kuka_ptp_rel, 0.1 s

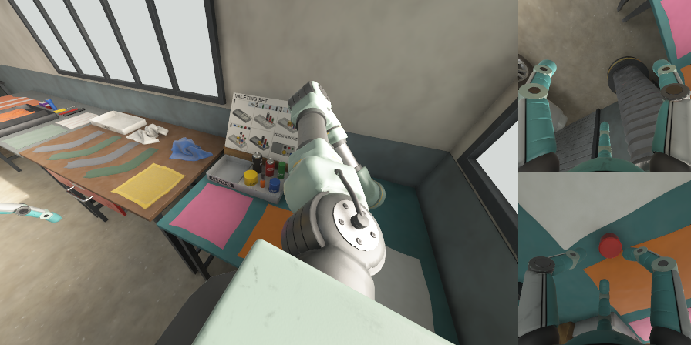R joints 111 62 114 138 100 65 -81, -23 -479 81, 0 0 -100, 80 59 0, 62, tips 0 -39 146, 33 19 147, -34 19 146. L joints 106 14 -92 75 -115 118 -68, 549 46 348, 0 0 -100, 0 -100 0, 142, tips 0 82 147, 71 -41 147, -71 -41 147. Torso joints 443. Base. Head -60 42. Camera 66 -75 666, 37 -64 -67, -87 -50 0

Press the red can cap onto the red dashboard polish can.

R: PTP_REL {A1 -0.36, A2 0.48, A3 0.93, A4 0.08, A5 0.94, A6 -0.11, A7 -0.86}
R: GRIP(61.9)
